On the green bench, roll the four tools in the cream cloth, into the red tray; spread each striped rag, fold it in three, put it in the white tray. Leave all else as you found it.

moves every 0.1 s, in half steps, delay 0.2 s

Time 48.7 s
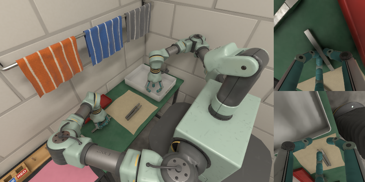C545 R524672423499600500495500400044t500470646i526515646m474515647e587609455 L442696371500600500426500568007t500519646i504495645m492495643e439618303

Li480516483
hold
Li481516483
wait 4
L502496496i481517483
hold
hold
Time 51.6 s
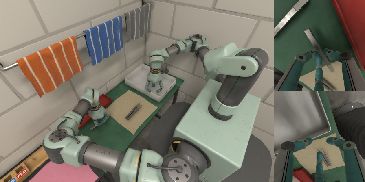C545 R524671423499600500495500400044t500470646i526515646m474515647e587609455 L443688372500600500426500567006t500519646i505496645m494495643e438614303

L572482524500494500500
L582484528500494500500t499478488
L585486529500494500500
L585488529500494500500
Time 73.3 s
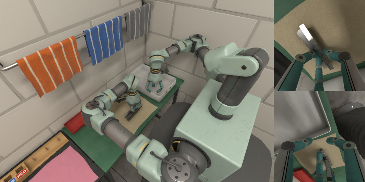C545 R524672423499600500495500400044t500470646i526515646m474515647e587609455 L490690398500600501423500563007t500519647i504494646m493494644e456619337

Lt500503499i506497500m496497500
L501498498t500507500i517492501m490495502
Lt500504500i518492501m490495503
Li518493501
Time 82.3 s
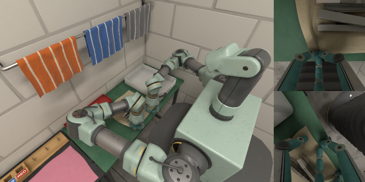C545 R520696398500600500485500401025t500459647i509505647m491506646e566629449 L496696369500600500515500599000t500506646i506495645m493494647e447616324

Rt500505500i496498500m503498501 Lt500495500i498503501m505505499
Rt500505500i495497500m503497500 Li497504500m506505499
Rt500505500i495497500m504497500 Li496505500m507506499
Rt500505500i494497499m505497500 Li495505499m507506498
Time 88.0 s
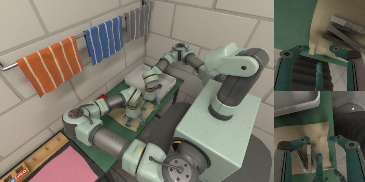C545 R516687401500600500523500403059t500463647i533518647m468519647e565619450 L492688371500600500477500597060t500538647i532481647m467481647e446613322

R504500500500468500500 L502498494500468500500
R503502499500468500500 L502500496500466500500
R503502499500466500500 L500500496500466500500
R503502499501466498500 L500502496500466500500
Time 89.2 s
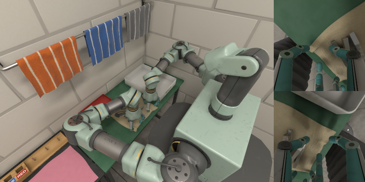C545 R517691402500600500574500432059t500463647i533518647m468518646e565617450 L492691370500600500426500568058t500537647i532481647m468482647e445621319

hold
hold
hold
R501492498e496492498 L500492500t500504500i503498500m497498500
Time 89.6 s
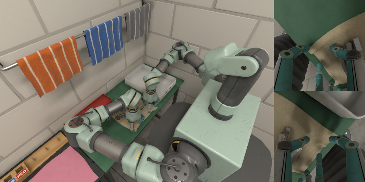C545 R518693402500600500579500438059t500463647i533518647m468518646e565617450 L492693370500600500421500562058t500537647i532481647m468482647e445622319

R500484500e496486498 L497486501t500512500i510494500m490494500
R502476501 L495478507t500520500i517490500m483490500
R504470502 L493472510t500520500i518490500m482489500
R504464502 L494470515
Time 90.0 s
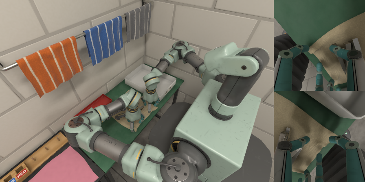C545 R517691403500600500579500438059t500463647i533518647m468518646e565615451 L492691370500600500421500562071t500544647i537478647m463479647e445621319

R505462504 L495472517
R506464507 L494480519
R507466509 L494488524
R507468509 L496494529
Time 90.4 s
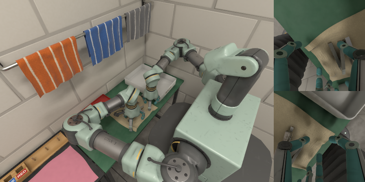C545 R518686403500600500579500438059t500463647i533518647m468518646e567611451 L490687373500600500421500562105t500560647i552470647m448470647e446618321

R507470509 L499496534
R508472512 L502498538
R509474515 L504498541502500501500
R510474517 L506498544
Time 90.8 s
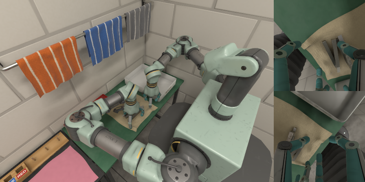C545 R519680406500600500579500438059t500463647i533518647m468518646e570608452 L490686379500600500421500562105t500561647i553470647m448470647e448617324

R513474521 L507496544
R514476523 L506496542
R514478528 L508496538
R514480530 L510498533
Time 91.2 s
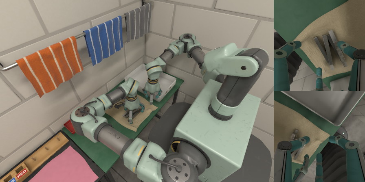C545 R521677409500600500579500438059t500463647i533518647m468518646e575605453 L490686386500600500421500562105t500561647i553470647m448470647e451617330

R515482530 L510498528
R516484529 L509500519
R514486528 L508504512
R512490523 L506508507
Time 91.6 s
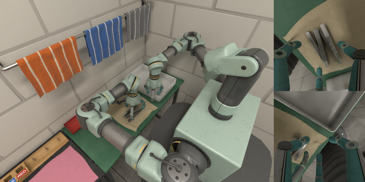C545 R523674414500600500579500438059t500463647i533518647m468518646e581603454 L492686393500600500421500562105t500561647i553470647m448470647e454617335

R510492517 L506510502
hold
hold
L501498498
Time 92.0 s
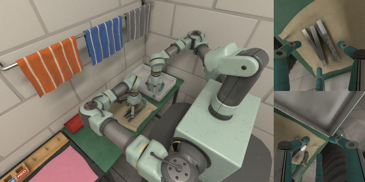C545 R526673419500600500579500438059t500463647i533518647m468518646e585603454 L493688394500600500421500562105t500561647i553470647m448470647e455618336

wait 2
L499506497
L500512496
L500518496
L500518496
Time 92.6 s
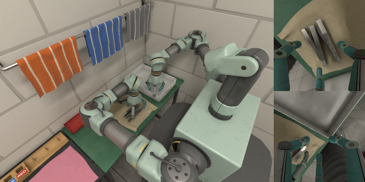C545 R526672419500600500579500438059t500463647i533518647m468518646e585603454 L493689394500600500421500562105t500561647i553470647m448470647e456619336

L500520496
L500520496
L500520496
L500518496
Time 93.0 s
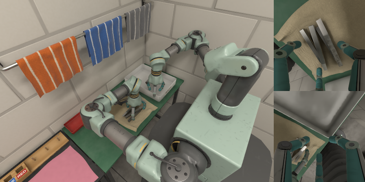C545 R526672419500600500579500438059t500463647i533518647m468518646e585603454 L493692394500600500421500562105t500561647i553470647m448470647e456622336

L500512496
hold
hold
L501498498
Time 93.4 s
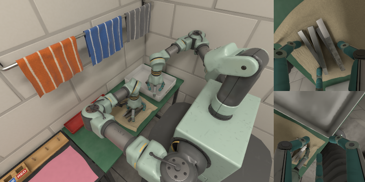C545 R526673419500600500579500438059t500463647i533518647m468518646e585603454 L493696394500600500421500562105t500561647i553470647m448470647e456624335

hold
Lt500496500i497502500m503502500
L499498497t500495500
L498498499t500492500i492504500m508505500
Lt500497500i496502500m504502500
L497498501t500495500i496502500m504502500
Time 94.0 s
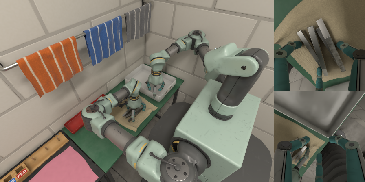C545 R526673419500600500579500438059t500463647i533518647m468518646e585603454 L493696394500600500421500562099t500557647i550471647m450471647e456624335

L497496501t500500499i496502500m498499500
L496496500t500496500
Lt500494500i496502500
L496498500t500493500i496503500
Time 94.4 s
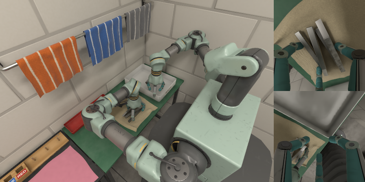C545 R526672419500600500579500438059t500463647i533518647m468518646e585603454 L492696394500600500421500562091t500553647i545474647m453472647e456624336

Li496503500
L497498501t500499500i493505500
L498498499t500499500i498501500m502502500
L497496501t500495499i495503499m507505500
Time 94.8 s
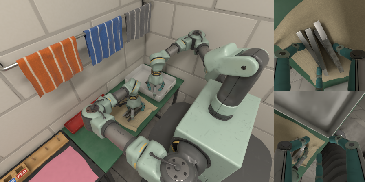C545 R526673419500600500579500438059t500463647i533518647m468518646e585603454 L492696395500600500421500562085t500546647i541476647m451471647e456624336

Lt500490498i491506498m513508499
L496496500t500493499i493504498m509506499
Lt500493499i493505498m508505499
L496498498i495503499m505503499
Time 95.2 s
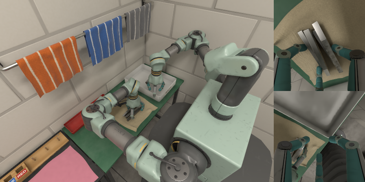C545 R526673419500600500579500438059t500463647i533518647m468518646e585603454 L491696395500600500421500562066t500539645i533481645m460477646e456623336

L498498499t500490499i491505499m510506499
Lt500493499i494504499m507504499
Lt500493499i494503499m506504499
Li496503499
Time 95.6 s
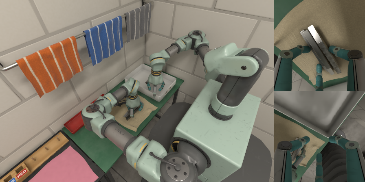C545 R526673419500600500579500438059t500463647i533518647m468518646e585603454 L490696396500600500421500562054t500534645i527484645m466480646e456623336

Lt500491499i493505499m506504499
Li493505499
Lt500492499i494505499m505503499
Lt500493499i494505498m505503499
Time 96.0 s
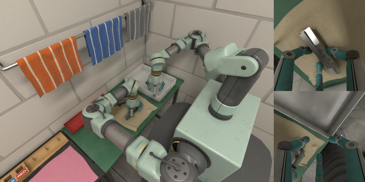C545 R526672419500600500579500438059t500463647i533518647m468518646e585603454 L490696396500600500421500562040t500527645i522487644m473484645e456623336

Lt500493499i494505498m505503499
Lm505503499
Lt500492498i494505498m504503499
Li495506498m503504499
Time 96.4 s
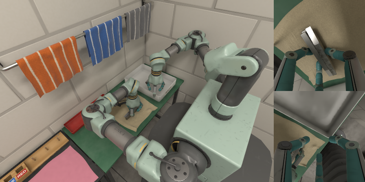C545 R526673419500600500579500438059t500463647i533518647m468518646e585603454 L490696396500600500421500562034t500525645i519488644m477485644e456623336

Lt500491497
Li495507498
Li496507498
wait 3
Li496508498
Lm501504500
Lt500491497
Li497508497
hold
hold
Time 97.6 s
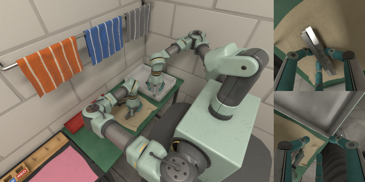C545 R526672419500600500579500438059t500463647i533518647m468518646e585603454 L490696396500600500421500562032t500525646i518488645m477486645e456623336

Li497508498m501504499
hold
hold
hold
hold
hold
Lm500504500
hold
Li498509498
Lm500504499
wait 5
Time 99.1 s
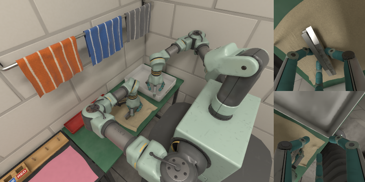C545 R526672419500600500579500438059t500463647i533518647m468518646e585603454 L490696396500600500421500562033t500525646i518489645m477486645e456623336

Lm499504500
hold
hold
hold
Li498508498m499505500
hold
hold
hold
hold
hold
hold
hold
hold
hold
Lm499505499
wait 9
Lt500492497i498505498m499503500
Lt500497499i499502499m500501500
Lt500501500i501500500m499500500
Lt500502500i502499500m498499500
Lt500503500i503499500m497499500
Lt500504500i504498500m495498500
Lt500512500i514493501m488494501
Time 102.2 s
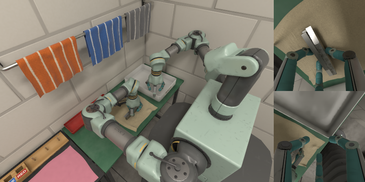C545 R526673419500600500579500438059t500463647i533518647m468518646e585603454 L491696396500600500421500562037t500528646i519487645m475485645e456623336

Li514493501m488494501
Lt500507500i511495501m493496501
Lt500502500i505498501m499500501
hold
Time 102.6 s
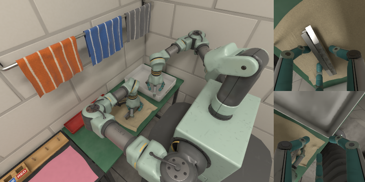C545 R526673419500600500579500438059t500463647i533518647m468518646e585603454 L490696396500600500421500562062t500539646i532481646m464480646e456623336

hold
R498498499t500493500i506504500m494504500 L500484496t500508500i507496500m494496500
R496498500t500487500i511507500m489507500 L500470496t500511500i510495500m491494500
R493498501 L502454496500502500500i509495500
R490496502 L502448496500504500500m495497500
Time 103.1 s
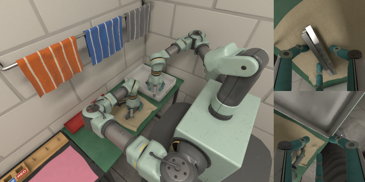C545 R525673419500600500579500438064t500460647i535519647m465520646e585603454 L490695396500600500421500562068t500542647i536479647m463479647e456622336

R490496504 L502458496500512500500
R487496505 L502472496500522500500
R486498507 L502486496500532500500
R484498506 L502492496500538500500
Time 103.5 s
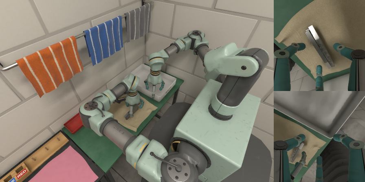C545 R524672420500600500579500438084t500450647i543525647m457525646e584603454 L491688396500600500424500565083t500550646i543475647m457475647e455617336

R486498507 L504494495500540500500
R487496505 L505494493500540500500
R487496505 L508494492500540500500
R485496505 L508494492500540500500
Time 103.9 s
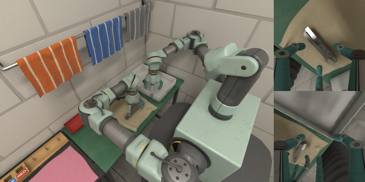C545 R521673422500600500579500438084t500450647i543525647m457525646e582603454 L491686395500600500440500580083t500550646i543475647m457475647e455615336

R484498506 L508494492500540500500
R484498506 L508494492500540500500
R486498507 L508496492500540500500
R487496505 L509496493500540500500
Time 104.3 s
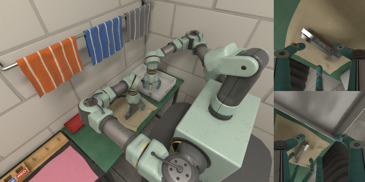C545 R519672423500600500579500438084t500450647i543525647m457525646e581602454 L492686394500600500461500592083t500550646i543475647m457475647e455613336

R487496505 L510496491500540500500
R487496505 L510494491500540500500
R486498507 L508496490501540498500
R487498505 L508496490501540498500
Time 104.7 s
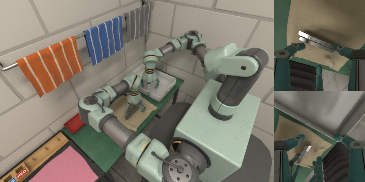C545 R516672425500600500579500438084t500450647i543525647m457525646e579602453 L494685393500600500487500599083t500550646i543475647m457475647e456611336

R487498505 L509498489500540500500
R485496505 L511496489500540500500
R484496506 L512496492502540501500
R486496507 L510496491502540501500
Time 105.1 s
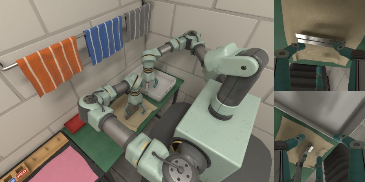C545 R514673426500600500579500438084t500450647i543525647m457525646e577602453 L495685392500600500508500600083t500550646i543475647m457475647e456609337

R486498507 L510496491500540500500
R487498505 L509498489500540500500
R485498505 L511498489500540500500
R487496505 L509498489500540500500
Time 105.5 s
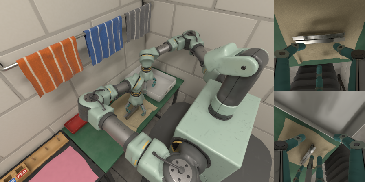C545 R511672428500600500579500438084t500450647i543525647m457525646e576602453 L497685391500600500532500595083t500550646i543475647m457475647e456607337

R486496507 L508496490500540500500
R486496507 L508496490500540500500
R486498507 L510496491500540500500
R485498505 L510498491500540500500
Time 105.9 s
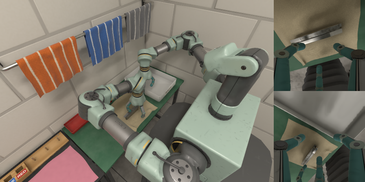C545 R509672430500600500579500438084t500450647i543525647m457525646e574602452 L498685390500600500553500585083t500550646i543475647m457475647e457606337

R485498505 L508498490500540500500
R485496505 L508498490500540500500
R486496507 L508498490501540498500
R487496505 L510498491501540498500
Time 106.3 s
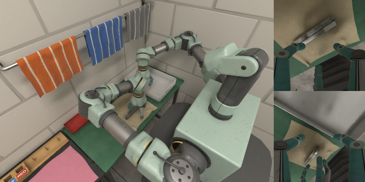C545 R506672431500600500579500438084t500450647i543525647m457525646e572602452 L500685389500600500574500567083t500550646i543475647m457475647e457604338

R486498507 L508498490500540500500
R487498505 L508498490500540500500
R486498507 L508500490500540500500
R487496505 L510500491500540500500
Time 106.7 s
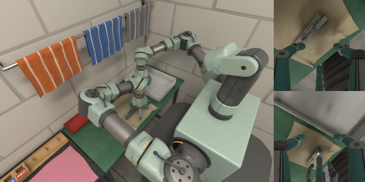C545 R503672433500600500579500438084t500450647i543525647m457525646e570602451 L501685388500600500588500547083t500550646i543475647m457475647e458603338

R487496505 L511500489500540500500
R487496505 L511500489502540501500
R486498507 L509500489502540501500
R484498506 L508502490500540500500
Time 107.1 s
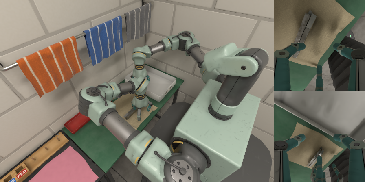C545 R501672434500600500579500438084t500450647i543525647m457525646e568602451 L503686386500600500597500525083t500550646i543475647m457475647e458601338

R484498506 L508502490500540500500
R485496505 L510502491500540500500
R487496505 L510502491500540500500
R487496505 L511502489500540500500
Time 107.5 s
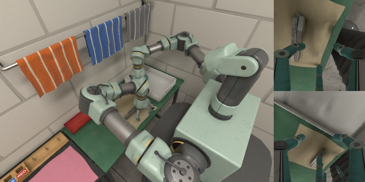C545 R498673436500600500579500438084t500450647i543525647m457525646e566602450 L504686385500600500600500504083t500550646i543475647m457475647e459600339

R486496507 L509502489500540500500
R486496507 L509504489500540500500
R487496505 L509504489500540500500
R487498505 L511504489500540500500
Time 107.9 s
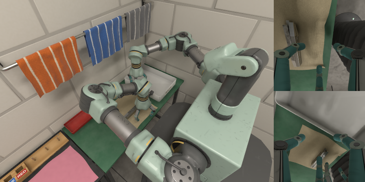C545 R496672437500600500579500438084t500450647i543525647m457525646e564602450 L506687384500600500598500480083t500550646i543475647m457475647e460599340

R487498505 L510504491500540500500
R486498507 L510508491500538500500
R487496505 L508514490501536498500
R488496503 L508520490501534498500
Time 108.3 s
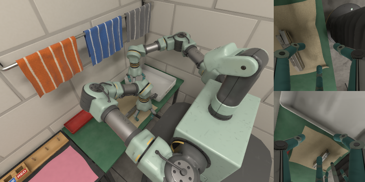C545 R493672439500600500579500438084t500450647i543525647m457525646e562602449 L508689383500600500589500455083t500550646i543475647m457475647e461599341

R490496502 L508522492500528500500
R493496501502502501500 L505518493500522500500
L504512495
hold
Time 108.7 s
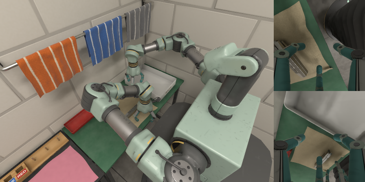C545 R491672440500600500579500438084t500450647i543525647m457525646e561602448 L509692382500600500581500441083t500550646i543475647m457475647e462600342

L502500496
hold
R499498497
hold
hold
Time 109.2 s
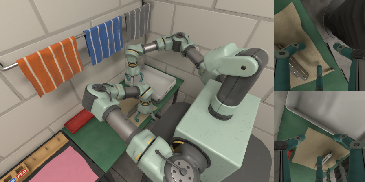C545 R491672440500600501578500438084t500450647i543525647m457525646e560602448 L509693381500600500578500438083t500550646i543475647m457475647e462601342

L501500498
L501504498
R502496496 L501508498499500497500
L501508498
L501508498497500497500
